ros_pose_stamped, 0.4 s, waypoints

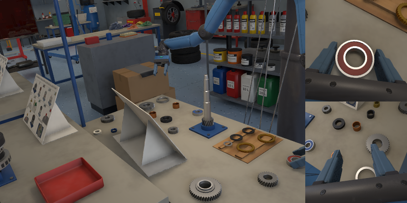R 478 -489 203, 44 63 -64, 82 -57 0, 57. L 237 399 21, 50 -59 -64, -77 -64 0, 73. Base. Camera 987 1132 695, -24 -90 -37, -95 30 -11
right_pose: {position: {x: 0.4780, y: -0.4888, z: 0.2034}, orientation: {x: -0.803, y: -0.419, z: -0.376, w: 0.195}}
right_gripper: {position: 0.0570}
left_pose: {position: {x: 0.2372, y: 0.3991, z: 0.0210}, orientation: {x: 0.820, y: -0.383, z: 0.386, w: 0.179}}
left_gripper: {position: 0.0726}
base: {forward: 0.0000, left: 0.0000, turn_left: 0.000}

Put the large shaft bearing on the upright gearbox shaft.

left_pose: {position: {x: 0.2363, y: 0.3991, z: 0.0288}, orientation: {x: 0.820, y: -0.383, z: 0.386, w: 0.180}}
left_gripper: {position: 0.0590}
base: {forward: 0.0000, left: 0.0000, turn_left: -0.001}
